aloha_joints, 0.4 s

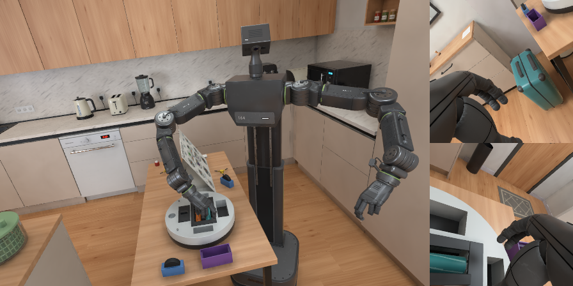R joints 77 37 -112 77 128 -38 -73, 515 -132 959, -1 -1 -100, 6 100 -1, 60, tips 13 3 104, 20 76 105, 5 76 105, -9 34 55, -18 33 49. L joints 75 80 -95 82 124 -46 -61, 488 449 1065, 0 0 -100, -71 70 0, 45, tips 12 -10 105, 20 -68 106, 5 -68 105, -9 -34 55, -18 -33 50. Torso joints 904. Base. Camera 1251 275 1661, -83 -37 -41, -36 93 -11
[1.313, 1.396, -1.657, 1.437, 2.160, -0.804, -1.057, 0.56, 0.012, -0.010, 0.105, 0.020, -0.068, 0.106, 0.005, -0.068, 0.105, -0.009, -0.034, 0.055, -0.018, -0.033, 0.050, 1.339, 0.652, -1.963, 1.341, 2.236, -0.668, -1.279, 0.75, 0.013, 0.003, 0.104, 0.020, 0.076, 0.105, 0.005, 0.076, 0.105, -0.009, 0.034, 0.055, -0.018, 0.033, 0.049, 0.904, 0.000, 0.000, 0.000]

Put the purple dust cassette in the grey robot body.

[1.314, 1.397, -1.656, 1.437, 2.159, -0.806, -1.056, 0.56, 0.012, -0.010, 0.105, 0.020, -0.069, 0.106, 0.005, -0.068, 0.105, -0.009, -0.034, 0.055, -0.018, -0.033, 0.050, 1.423, 0.527, -2.112, 1.296, 2.198, -0.389, -0.845, 0.75, 0.013, 0.003, 0.104, 0.021, 0.076, 0.105, 0.005, 0.076, 0.105, -0.009, 0.034, 0.055, -0.018, 0.033, 0.050, 0.903, 0.000, 0.000, 0.000]
